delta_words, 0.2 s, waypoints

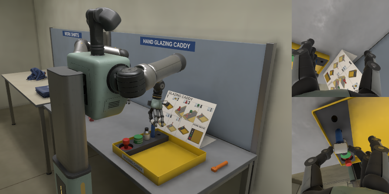R 53 621 1463, -14 98 -16, 47 -8 -88, 33, tips 0 -25 144, 23 78 145, 0 25 146, -23 78 145. L -107 534 1687, 13 98 11, 35 -15 92, 126, tips 0 76 145, 23 -74 147, 0 -74 147, -23 -74 147. Base. Camera 772, 0 30 95, 100 -1 0

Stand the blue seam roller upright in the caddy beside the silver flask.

R down 7 tipaway 0 close 14t500526489i500500499m500461480r500500500 L right 1 tipaway 0 B500500500
